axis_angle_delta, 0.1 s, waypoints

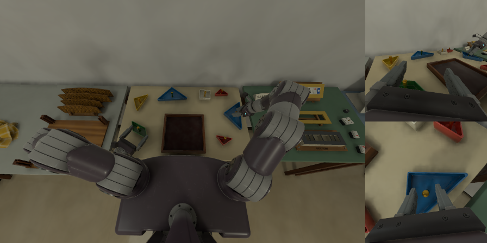R 511 -352 48, 30 37 -88, 77 -64 -1, 46. L 315 254 126, 87 -48 -7, -49 -87 -10, 94. Base. Camera 7 1 829, 48 1 -88, 2 -100 0

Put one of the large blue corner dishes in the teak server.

right position: 0.0 0.0 0.1; gripper: 0.6
left position: 0.0 0.1 0.0; rotation: -0.01 -1.00 -0.03 0.1
base: 0.0 0.0 0.0
